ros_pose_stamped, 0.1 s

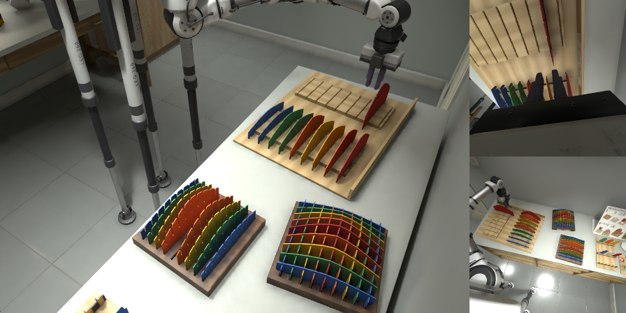R 827 193 998, 0 0 -100, 99 -10 0, 18. Base. Camera 965 -888 1631, -37 62 -69, 85 52 1
pose: {position: {x: 0.8273, y: 0.1930, z: 0.9977}, orientation: {x: 0.743, y: 0.669, z: 0.001, w: 0.001}}
gripper: {position: 0.0181}
base: {forward: 0.0000, left: 0.0000, turn_left: 0.000}

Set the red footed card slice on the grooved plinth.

pose: {position: {x: 0.8427, y: 0.2444, z: 0.9967}, orientation: {x: 0.743, y: 0.670, z: 0.004, w: 0.000}}
base: {forward: 0.0000, left: -0.0001, turn_left: 0.000}
